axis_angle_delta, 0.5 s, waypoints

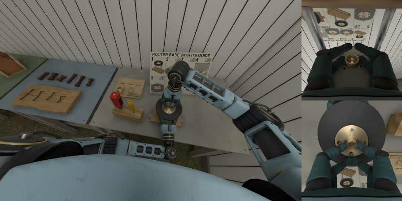R 432 -41 166, 0 0 -100, -1 100 0, 16, tips 18 -16 131, 19 16 131, -19 6 127, -19 -6 128. L 407 -42 111, 99 13 10, -13 99 0, 3, tips 18 13 128, 19 -7 125, -19 -23 130, -19 24 131. Base. Head 10 57. Camera 121 11 652, 53 10 -84, 17 -98 0

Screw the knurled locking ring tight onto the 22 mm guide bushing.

right position: -0.1 0.1 -0.3; rotation: -0.55 -0.32 0.77 0.4; gripper: 0.2; thumb: 0.1 1.1 -0.4; index: -0.1 -1.8 -0.7; middle: 0.0 -0.7 -0.3; ring: 0.0 0.7 -0.3
left position: 0.0 0.0 0.1; rotation: -0.13 0.05 0.99 0.3; gripper: 0.0; thumb: 0.0 -0.9 -0.4; index: 0.0 1.1 -0.8; middle: 0.0 2.9 -1.3; ring: 0.0 -3.1 -1.5
base: 0.0 0.0 0.0
head: -0.1 -0.1
